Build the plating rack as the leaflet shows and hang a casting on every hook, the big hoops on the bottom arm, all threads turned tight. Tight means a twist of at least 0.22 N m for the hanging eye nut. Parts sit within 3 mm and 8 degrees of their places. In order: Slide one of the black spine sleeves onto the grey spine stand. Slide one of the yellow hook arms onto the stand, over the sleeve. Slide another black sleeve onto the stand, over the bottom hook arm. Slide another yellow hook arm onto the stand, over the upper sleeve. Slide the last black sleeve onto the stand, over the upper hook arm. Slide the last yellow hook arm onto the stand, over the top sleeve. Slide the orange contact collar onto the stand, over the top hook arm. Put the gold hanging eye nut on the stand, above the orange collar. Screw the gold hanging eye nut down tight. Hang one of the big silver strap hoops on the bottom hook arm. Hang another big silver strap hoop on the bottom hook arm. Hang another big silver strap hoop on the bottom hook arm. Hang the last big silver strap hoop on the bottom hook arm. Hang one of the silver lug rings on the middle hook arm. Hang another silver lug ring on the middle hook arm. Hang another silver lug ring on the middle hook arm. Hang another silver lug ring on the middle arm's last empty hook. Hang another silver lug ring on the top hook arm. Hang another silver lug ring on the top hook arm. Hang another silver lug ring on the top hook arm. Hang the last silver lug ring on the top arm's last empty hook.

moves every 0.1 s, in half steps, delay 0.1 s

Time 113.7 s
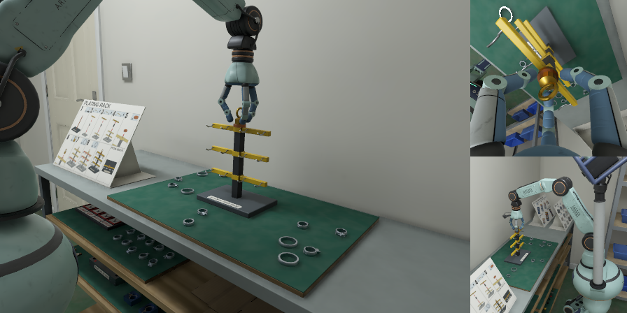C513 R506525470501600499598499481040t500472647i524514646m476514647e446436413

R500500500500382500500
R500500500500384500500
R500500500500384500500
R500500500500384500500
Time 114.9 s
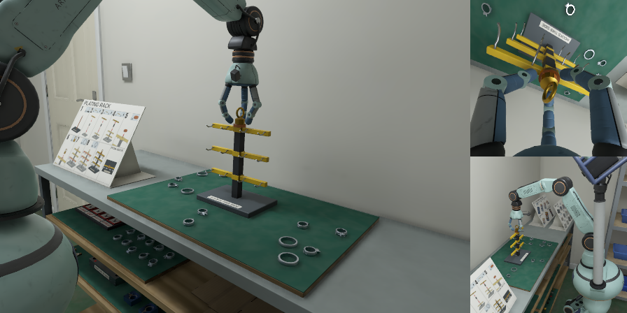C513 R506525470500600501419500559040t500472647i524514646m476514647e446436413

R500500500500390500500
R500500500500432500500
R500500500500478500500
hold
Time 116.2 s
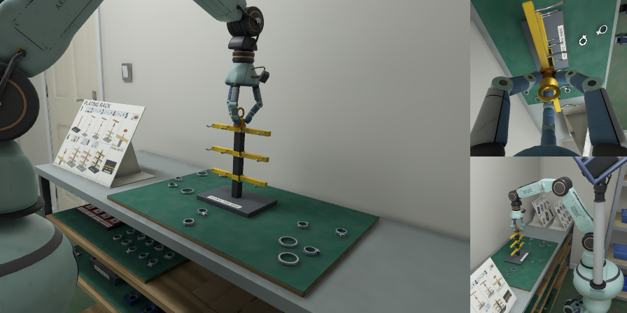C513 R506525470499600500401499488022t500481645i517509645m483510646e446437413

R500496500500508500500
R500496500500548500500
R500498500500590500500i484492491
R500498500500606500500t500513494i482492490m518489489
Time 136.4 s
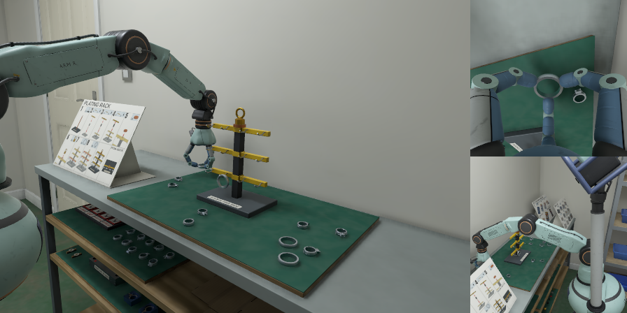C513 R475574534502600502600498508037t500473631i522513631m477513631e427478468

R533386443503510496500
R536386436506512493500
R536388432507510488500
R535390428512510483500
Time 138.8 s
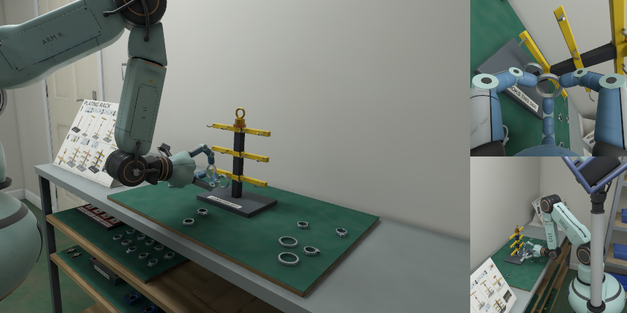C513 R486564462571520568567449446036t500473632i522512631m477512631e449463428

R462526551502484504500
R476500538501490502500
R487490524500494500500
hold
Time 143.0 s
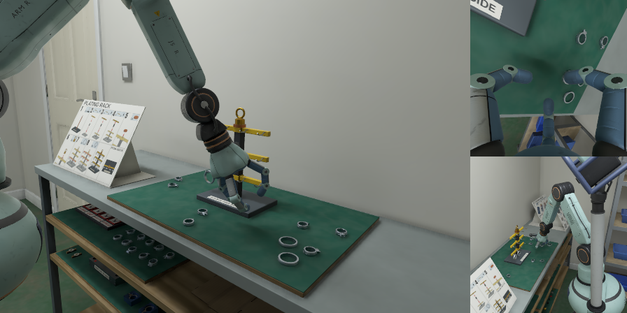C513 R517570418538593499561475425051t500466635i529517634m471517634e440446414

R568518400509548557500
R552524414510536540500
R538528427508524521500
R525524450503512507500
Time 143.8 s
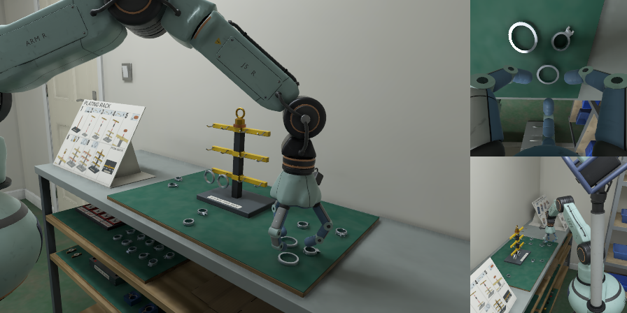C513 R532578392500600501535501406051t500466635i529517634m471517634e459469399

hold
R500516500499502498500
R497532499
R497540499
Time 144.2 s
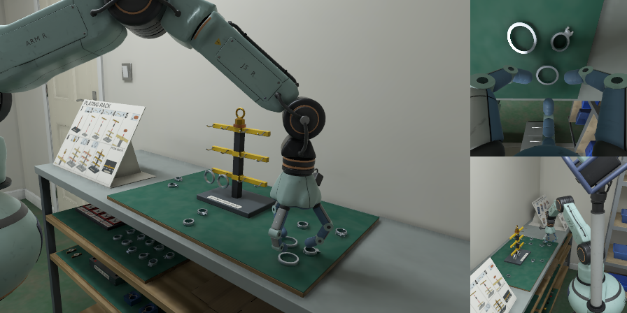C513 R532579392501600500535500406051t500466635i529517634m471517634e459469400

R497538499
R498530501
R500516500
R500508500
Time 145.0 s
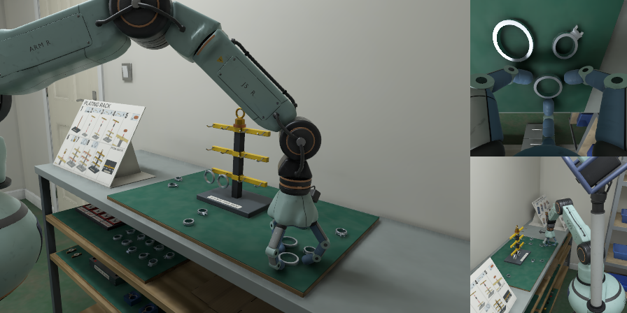C513 R531587392501600499534499406050t500467634i529516634m471516634e461474400

Rt500506499i495497499m505497499
Rt500503500i496498499m504498499
Rt500509497i487493494m513492494
Rt500514492i481489487m520489487
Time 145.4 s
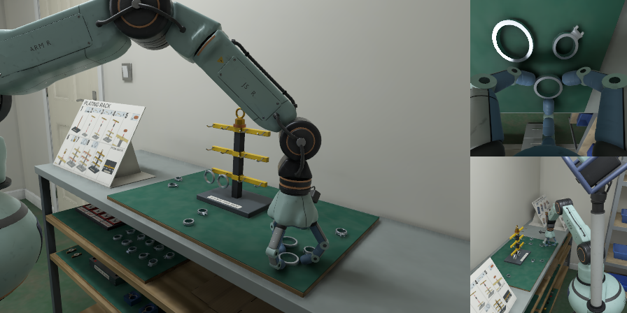C513 R531588392501600499534499406042t500471633i525514633m474515633e461474400

R500500500t500515491i480489486m520488486
R500488500i482490487m518490487
R500472500499500498500t500513493
R497456504495496494500
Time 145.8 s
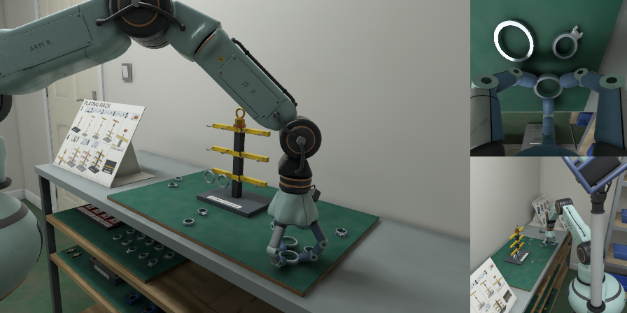C513 R531585392501600499534499406037t500473631i522513631m477513631e460472400

R494448510490488487500
R488454521483476473500
R482464533477464460500
R471470547482452447500
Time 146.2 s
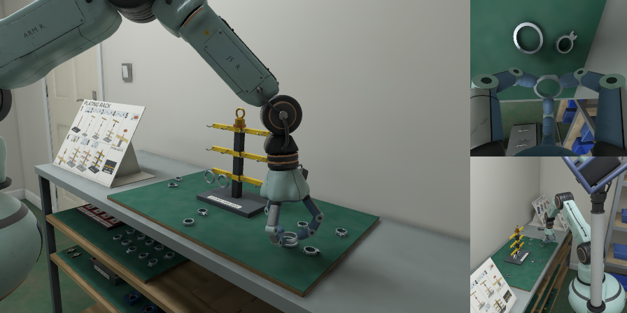C513 R530575395522597489548480415036t500473631i522513631m477513631e451457406

R465472556492442440500
R458474566502438439500
R456480576513438439500
R455490588530440446500
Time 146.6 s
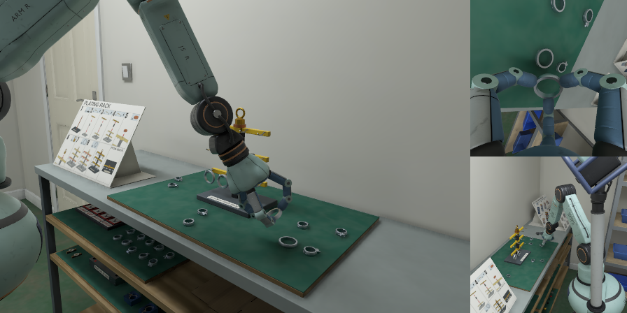C513 R523569408560580504564455438036t500473631i522513631m477513631e441446410

R459496588543442451500
R465502585555448457500
R473506579558452464500
R485508571551460472500
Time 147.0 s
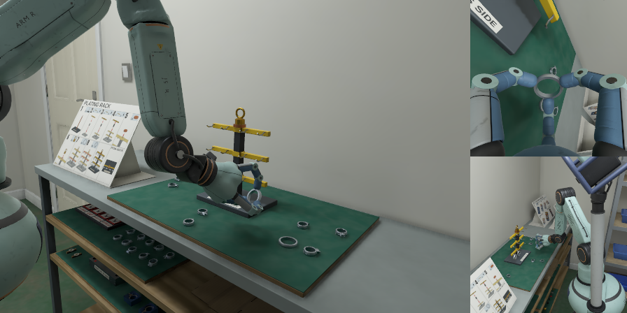C513 R515567429572546552569449449036t500473631i522513631m477513631e447452406

R493508565539468479500
R500508547523480487500
R505506529509488491500
R504502514
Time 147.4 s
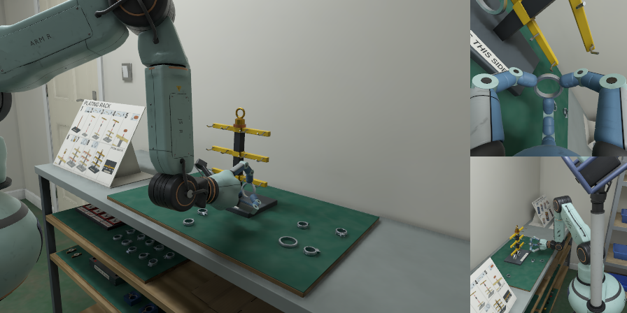C513 R513568442563522574573452452036t500473631i522513631m477513631e458468404

hold
R502502499502500499500
hold
hold
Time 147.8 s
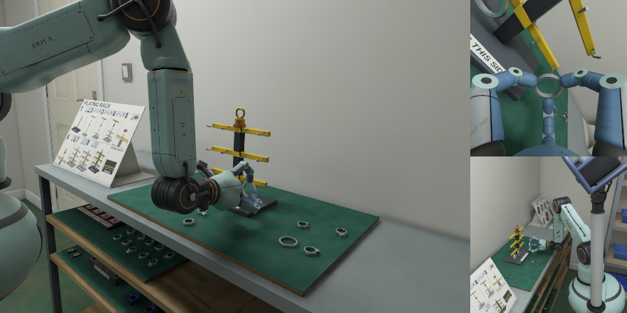C513 R513568443563520575573451452036t500473631i522513631m477513631e459470405

hold
hold
R507500510498500501500
R512502521
R516504525498502501500
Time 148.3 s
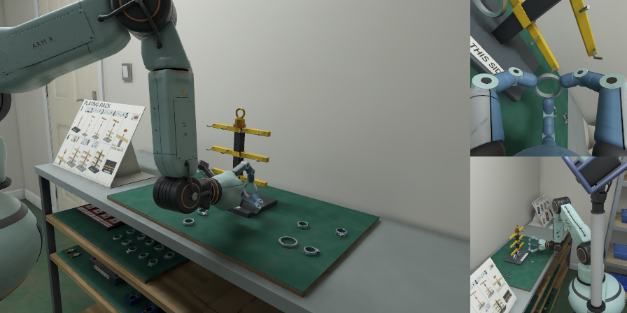C513 R514568445563520575573451452036t500473631i522513631m477513631e459470405

R517506523
R516510519
R514514516
R507514510
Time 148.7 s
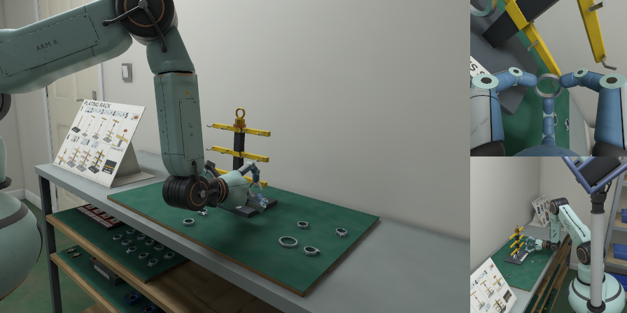C513 R518570449563521575573451452036t500473631i522513631m477513631e459472409

R504510505
R503506501
hold
hold
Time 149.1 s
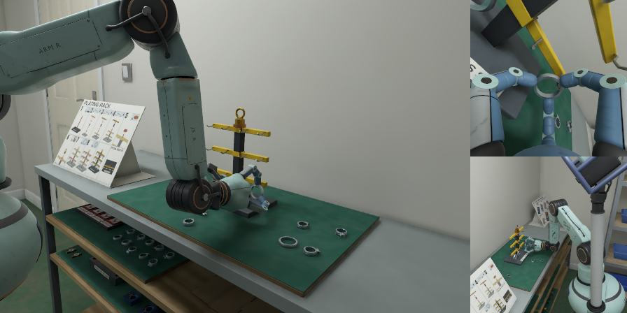C513 R519572450563521575573451452036t500473631i522513631m477513631e460474410

Rt500510495i486492492m514492492
Rt500504499i495497498m505497498
Rt500499500i501500500m499500500
Rt500497500i503502500m497501500
Rt500495501i504503502m495503502
Rt500494502i505504503
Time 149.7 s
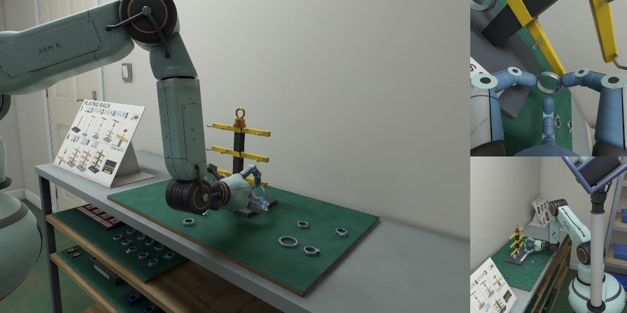C513 R519572450563521575573451452042t500470632i525514631m475514631e460474410

Rt500496502m496503502
Rm498502502
R497500499t500500501
R490496489
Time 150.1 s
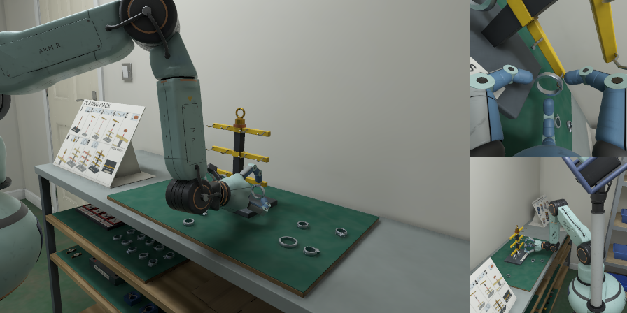C513 R519572450563521575573451452050t500466634i528517634m472517634e460474410

R482490475
R469484457493506503500
R464480442483514510500
R476480434459524517500
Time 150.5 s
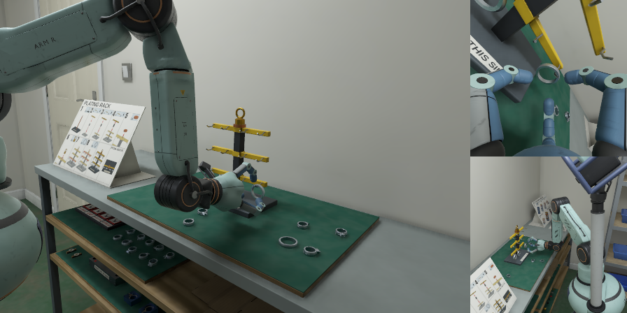C513 R514570443565525571572451452050t500467634i528517634m471517634e459470407

R494484432438530523500
R514488431424536531500
R531492435423538538500
R542494438437540550500
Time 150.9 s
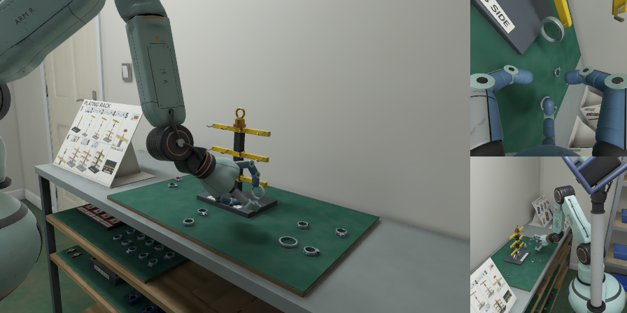C513 R514568427570563534572443460051t500467634i529517634m471517634e444449410

R550498446455542559500
R553500453469540561500
R548504466484536556500
R546508472494534554500
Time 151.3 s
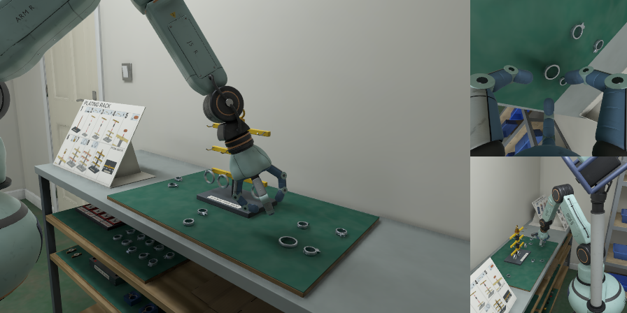C513 R524569414540592495580462453051t500467634i529517634m471517634e440446415

R544522477506528550500
R544534481518520547500
R534536488518512534500
R520528495510504513500
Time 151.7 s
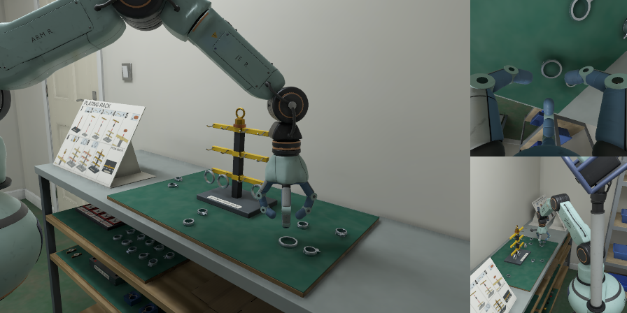C513 R532575409503600497577496437050t500467634i529517634m471517634e455464410

R506516499504502503500
hold
hold
hold
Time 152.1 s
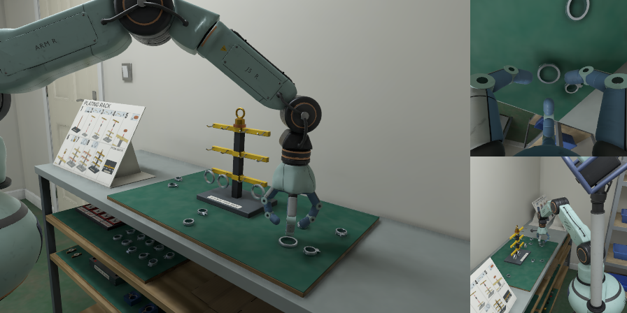C513 R534578409500600500577500436050t500467634i529517634m471517634e459471408

R500516500
R500532500501498497500
R502540499
R499538498
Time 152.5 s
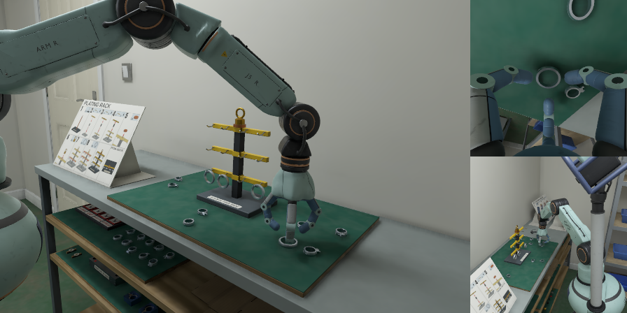C513 R534584409501600500577499436050t500467634i529517634m471517634e460474408

R500530500
R500518500
R500508500
hold
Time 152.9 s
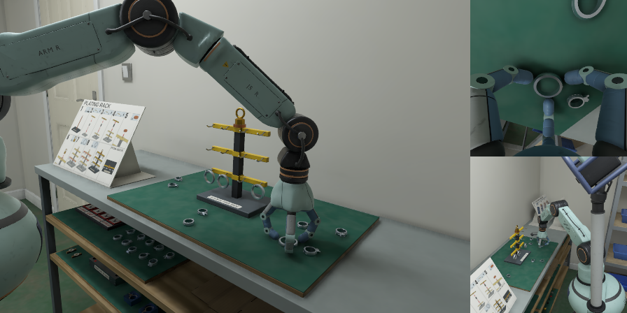C513 R534587409501600500577499436051t500467634i529517634m471517634e461476408

Rm499500501
hold
Rt500506499i495497499m505497499
Rt500503499i496497499m504497499
Rt500509496i488492494m513492494
Rt500514492i481489487m520488487
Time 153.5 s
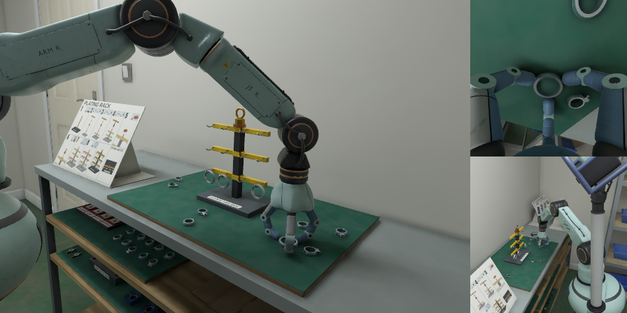C513 R534588409501600500577499436043t500470633i525515633m474515633e461476408

R500500500t500516491i480489486m520489486
R500486500t500514493i483490488m518490488
R498468501499500498500
R491448504496498491500
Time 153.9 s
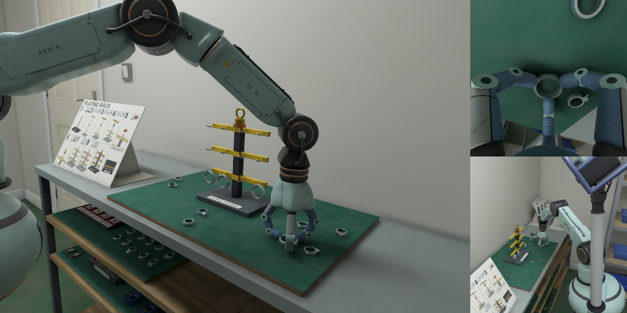C513 R534586409501600500577499436036t500473631i522513631m478513631e461476408

R482438509490494483500
R463444515485484463500
R447458523483476446500
R431468537495466438500
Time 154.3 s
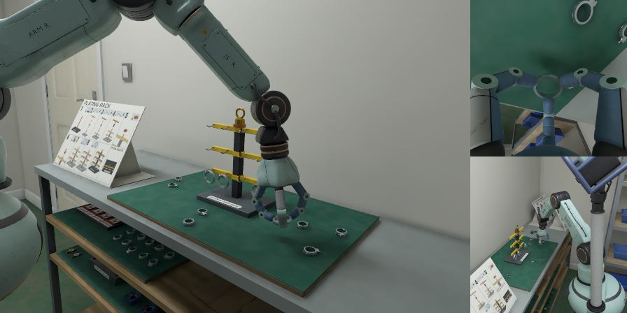C513 R529574411523597492580477444036t500473631i522513631m478513631e451459412

R422476550512458437500
R419484558526458439500
R422494565542460445500
R431502579559460452500
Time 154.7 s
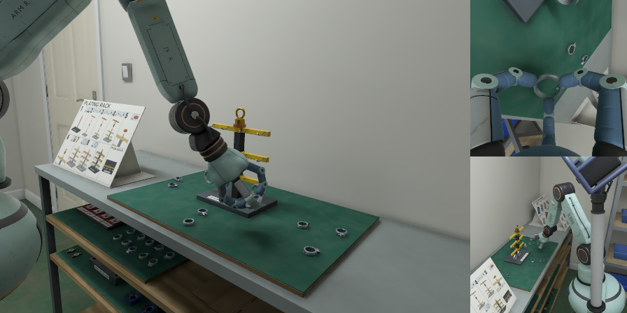C513 R511568426567571522573443462036t500473631i522513631m478513631e437443414

R444506584573464463500
R462508580576466473500
R477508577565470478500
R491508566545476483500
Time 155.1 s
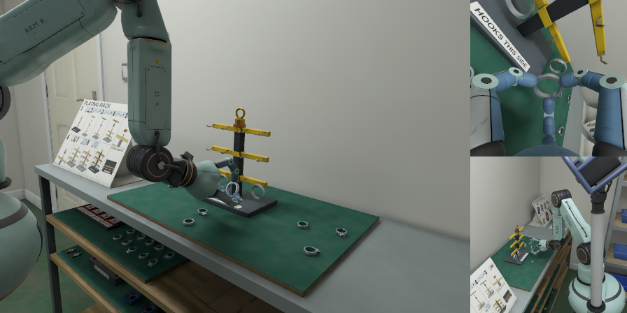C513 R502568443569536563571448452036t500473631i522513631m478513631e449456412

R500506547524484489500
R506504526510492493500
hold
hold
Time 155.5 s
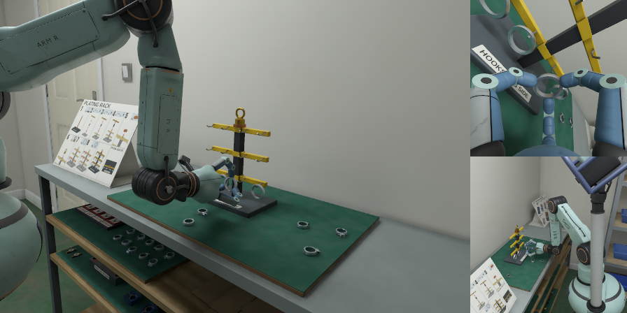C513 R501568453564521574572451451036t500473631i522513631m478513631e457468414

hold
hold
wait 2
R502502499t500514492i482490489m517489489
hold
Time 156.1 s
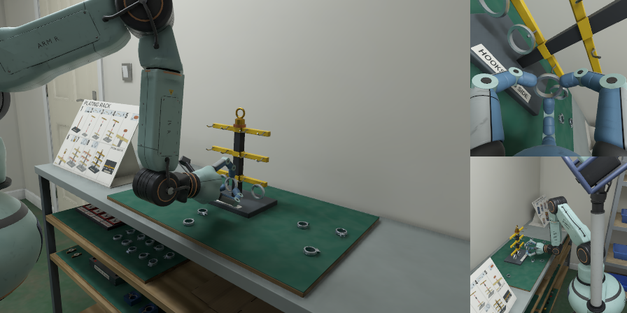C513 R502568452564520574572451451036t500473632i522513631m478513631e457469414

hold
hold
R510500511500496500500
R517500523500494500500
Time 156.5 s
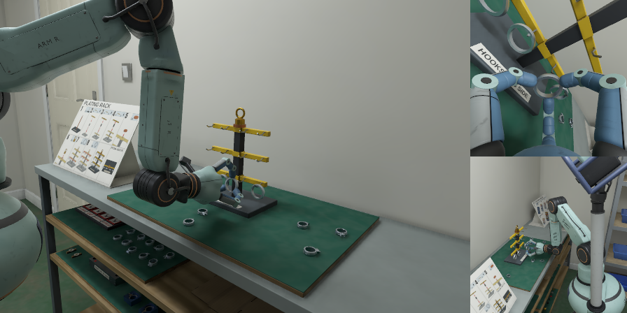C513 R502568453563520575572451452036t500473631i522513631m478513631e457469414

R518504525
R517508523
R516510519
R514512516
